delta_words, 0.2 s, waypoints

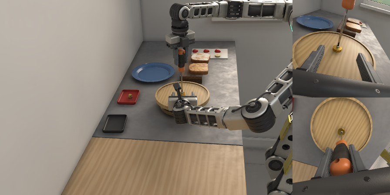R 101 606 1328, 0 100 0, 91 0 41, 33. L 101 728 1254, 10 18 98, 99 0 -11, 69. Base. Camera 1686, -4 50 86, 100 7 0

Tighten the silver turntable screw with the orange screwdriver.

R left 1 down 3 away 1 cw 29 close 33 L right 0 B500500500
